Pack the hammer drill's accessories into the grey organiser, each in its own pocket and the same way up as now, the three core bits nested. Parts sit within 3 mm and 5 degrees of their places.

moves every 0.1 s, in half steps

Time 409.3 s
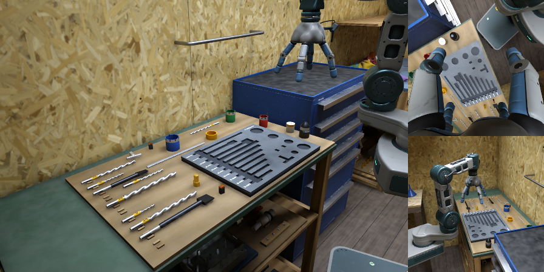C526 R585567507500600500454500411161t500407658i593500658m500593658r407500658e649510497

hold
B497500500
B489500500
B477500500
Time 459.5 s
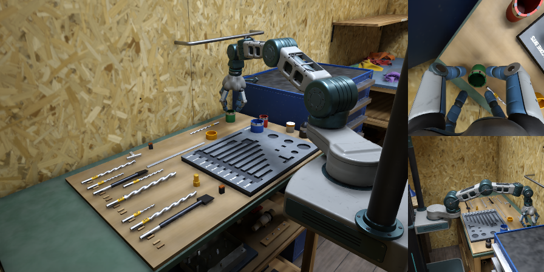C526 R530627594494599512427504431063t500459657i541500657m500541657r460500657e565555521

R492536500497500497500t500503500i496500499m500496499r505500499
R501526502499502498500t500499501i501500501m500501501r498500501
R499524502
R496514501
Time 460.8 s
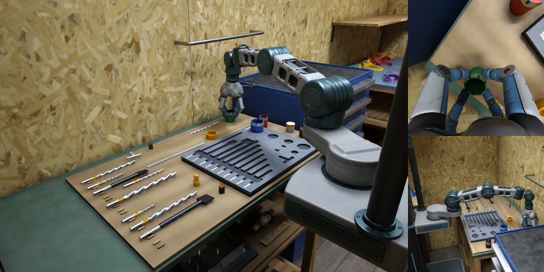C526 R529634594496599511427504432047t500467658i533500658m500532658r467500658e562560522

Rt500503500i499500500m500494500r505500500
Rt500502499i497500499m500498499r502500499
R500500500t500509496i486500494m500487494r512500495
Rt500516493i474500488m500476488r523500489
Rt500521491i468500484m500469484r530500485
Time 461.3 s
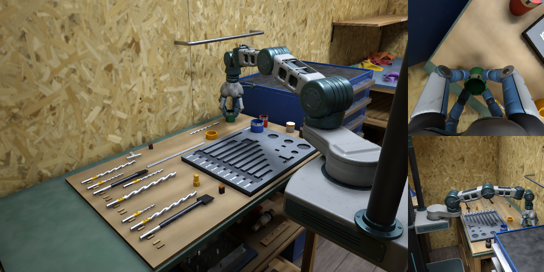C526 R529634594496599510427504432042t500469657i531500657m500530657r470500657e562560522

hold
R500496500
R500484500502500501500
R501470498505500505500
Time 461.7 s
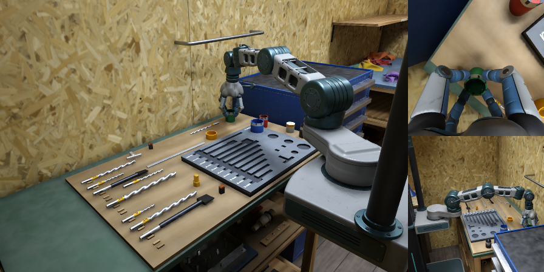C526 R529634594496599511427504432041t500470657i530500657m500529657r470500657e562559522

R506450490506500507500
R513436480505498505500
R525432457498500494500
R537436433489500482500
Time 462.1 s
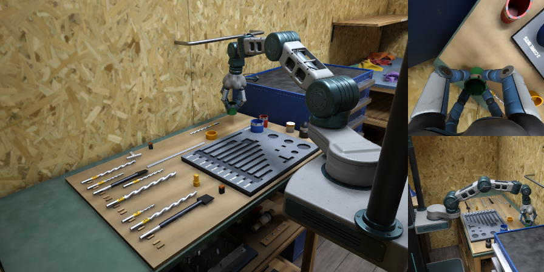C526 R531623591493599515427505432041t500470657i530500657m500529657r470500657e567545517

R544450415488500479500e513440451
R552466404491500482500e527432442
R561478400493500483500e533434439
R556486403493500483500
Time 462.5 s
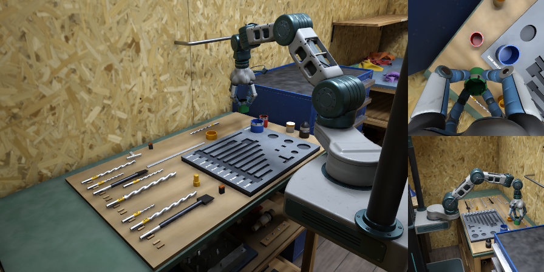C526 R541614573505599508428510432041t500470657i530500657m500529657r470500657e573531505

R548494412494500485500
R541498426495500489500
R532504443496500493500
R521506463496500495500
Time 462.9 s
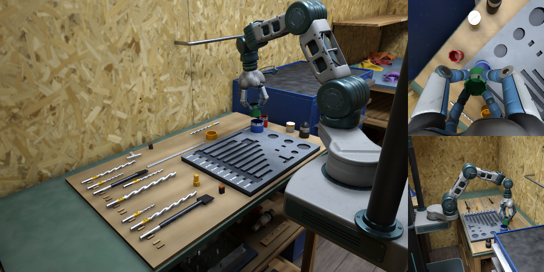C526 R551613556514599506429514431041t500470657i530500657m500529657r470500657e578523495

R509504481
hold
hold
R500500500
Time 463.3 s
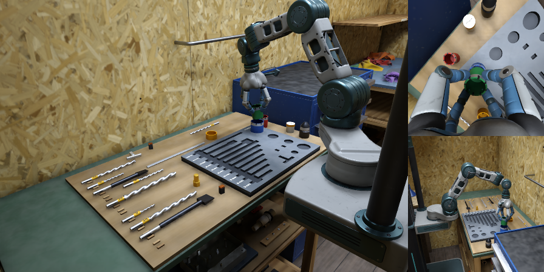C526 R553614553515599505429514431041t500470657i530500657m500529657r470500657e579522494

hold
R500504500
R498514501
R498520501
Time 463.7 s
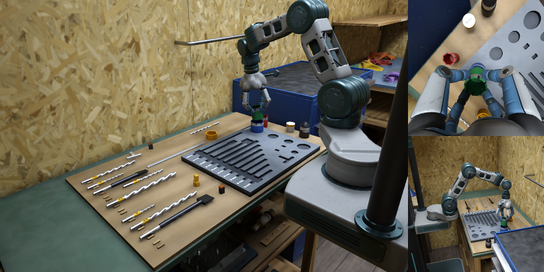C526 R553616553515599505429514431041t500470657i530500657m500529657r470500657e579523495

R500516500
R500510500
R498504501502500506500
R502502499504500513500
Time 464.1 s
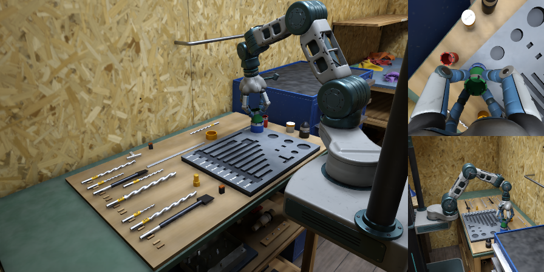C526 R552619553514599505429514431041t500470657i530500657m500529657r470500657e579523496

R510500497506500521500
R512502497507500525500
R511504495506500521500
R507508496502500516500
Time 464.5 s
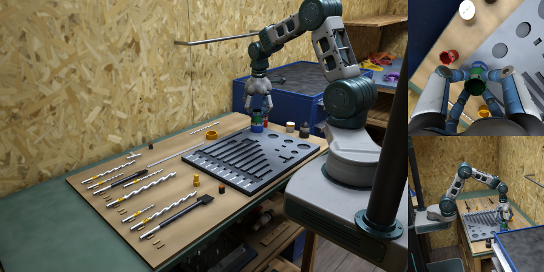C526 R554620552499600510427506431041t500470657i530500657m500529657r470500657e588520493

R503516497
R502522499
R500524500
R500516500
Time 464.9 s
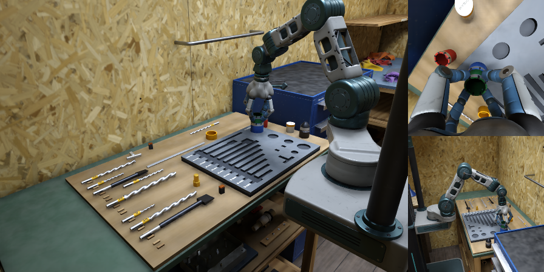C526 R554623552496599510427504431041t500470657i530500657m500529657r470500657e589521494

hold
R500500500
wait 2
Rt500514494i477500489m501477489r522500490
Rt500505498i492500497m500492497r508500497
Rt500499500i501500500m500501500r499500500
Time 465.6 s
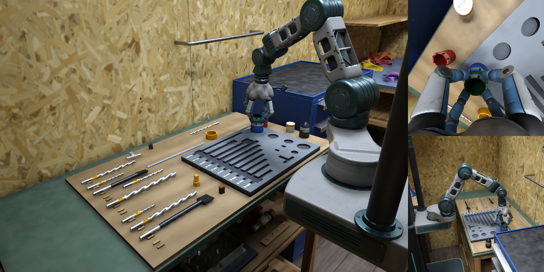C526 R554625552496599509427504431042t500469657i531500657m500530657r470500657e589521494

Rt500497500i503500500m500503500r497500500
Rt500495500i505500500m500505500r495500500
Rt500494500i505500500m500506500r494500500
Rt500496500
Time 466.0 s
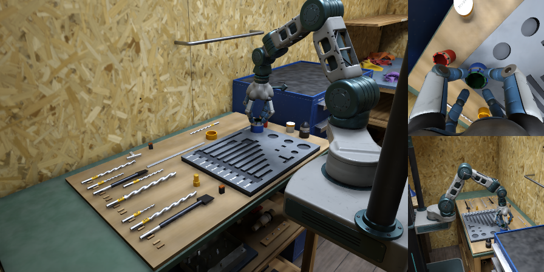C526 R554625552496599510427504431053t500463657i536500657m500535657r464500657e589521494

hold
Rr499500500
R500488500
R504474505500502500500
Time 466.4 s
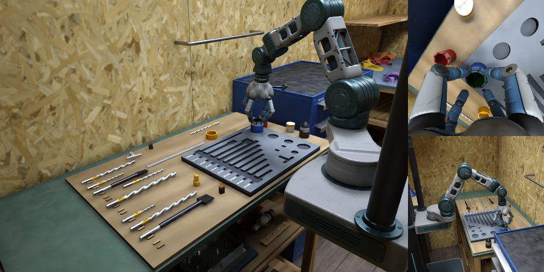C526 R554623552496599510427504431056t500462657i537500658m500537658r462500657e589521494

R513468523498506501500
R524474547496512499500
R534488569491522498500
R539500578489528497500
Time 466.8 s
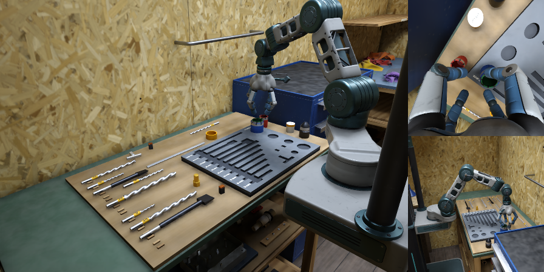C526 R560619563497600505420501440056t500462657i537500658m500538658r462500657e590523498

R538512575489526497500
R530522560493520496500
R519528538495514497500
R510526520498508499500
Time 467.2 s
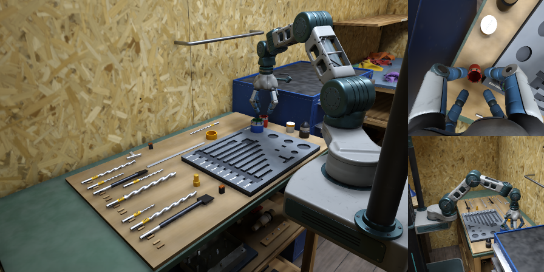C526 R565623573500600500413500451056t500462657i537500658m500538658r462500657e588531510

R504516507
R501506502
hold
hold
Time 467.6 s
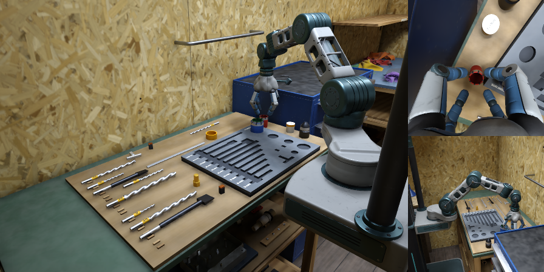C526 R566625574500600500412500452056t500462657i537500658m500538658r462500657e588533512

R498514499t500501500i497500499m500497499r502500499
R496528499t500505499i491500498m500491498r508500498
R496534499t500501500i497500499m500497499r502500500
R500532500t500505499i491500498m500492498r508500498
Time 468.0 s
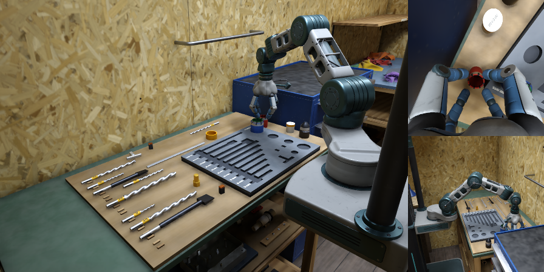C526 R565630574500600500412500452048t500465656i532500656m500532656r467500656e587534513

R501526498t500499501i504500501m500504501r497500501
R500518500r497500501
R500510500
hold
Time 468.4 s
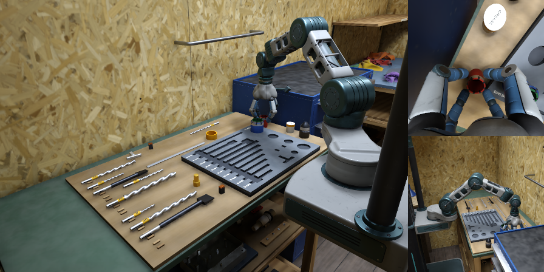C526 R565634574500600500412500452052t500465657i535500657m500535657r465500657e587536514

R500500500
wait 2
Rt500505500i496500500m500496500r504500500
hold
Rt500505500i496500500m500496500r504500500
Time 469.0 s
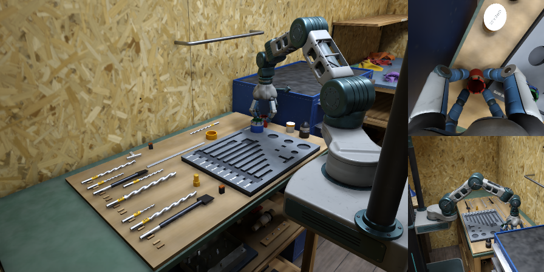C526 R565634574500600500412500452047t500468657i533500657m500533657r467500657e587536514

Rt500505500i496500500m500496500r504500500
Rt500505500i496500500m500496500r504500500
Rt500505500i496500500m500496500r504500500
Rt500499500i496500500m500496500r504500500
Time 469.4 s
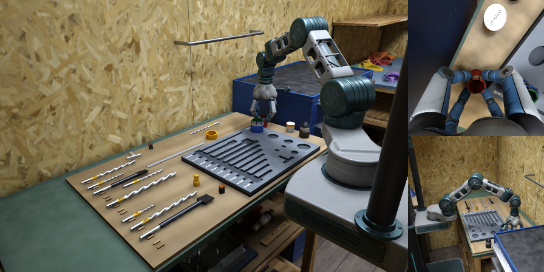C526 R565634574500600500412500452037t500473658i529500657m500529657r471500657e587536514

Rt500499500i496500500m500496500r504500500
Ri501500500m500501500r504500500
Rt500505498i495500498m500495498r504500498
Rt500512495i483500493m500484493r515500493
Rt500515494i477500490m500478490r521500490
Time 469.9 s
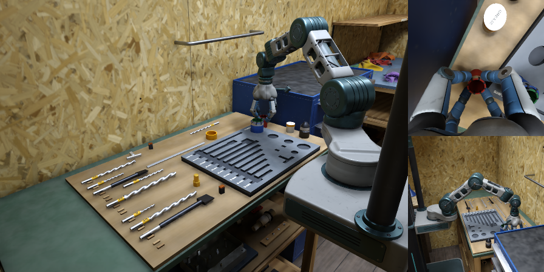C526 R565634574500600500412500452034t500474657i527500657m500527657r474500657e587536514

Ri479500490
hold
R500492500
R499480498
R499462496
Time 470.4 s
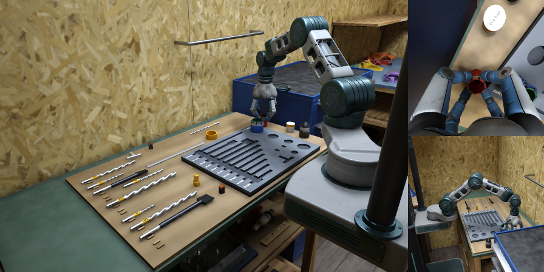C526 R565632574500600500412500452033t500475657i527500657m500527657r475500657e587535513

R496446493
R490432480504500501500t500513494i478500490m500478490r521500490
R482424459513500502500t500515493i475500488m500475488r523500488
R476432438518500505500t500517492i473500486m500473486r526500486e524436416
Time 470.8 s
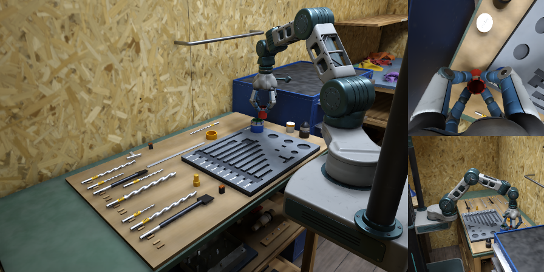C526 R563619570499600504412501452033t500475657i526500657m500527657r475500657e589527505

R470452423520500505500t500518491i471500484m500471484r527500485e527444411
R470472425516502504500e519456422
R474486437511500503500
R478496452509500502500
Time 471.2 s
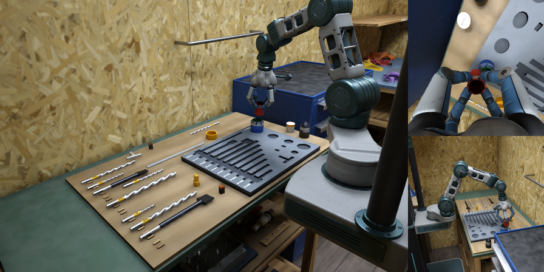C526 R557612555496598517412505453032t500475656i526500657m500526657r475500656e593517488

R486504465505500503500
R492504477
R497502490
hold
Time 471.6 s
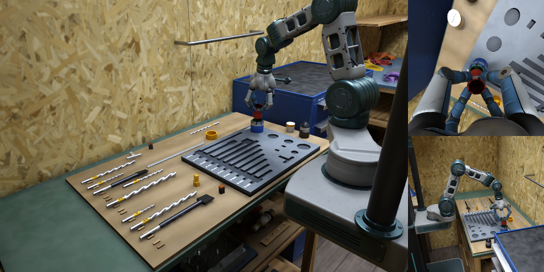C526 R555613550495598519412505453032t500475656i526500657m500526657r475500656e594515484

hold
hold
R498510501502500499500
R498518501
R498518501
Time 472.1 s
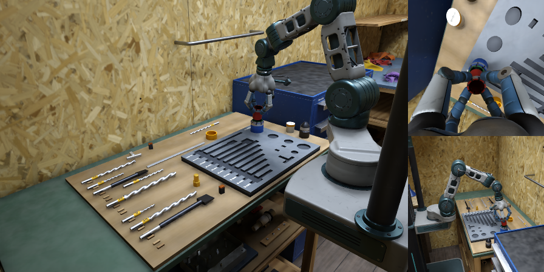C526 R555615551495598520412505453032t500475656i526500657m500526657r475500656e593516485

R500514500
R499508498496500499500
R499502498491500496500
R499500504482500495500
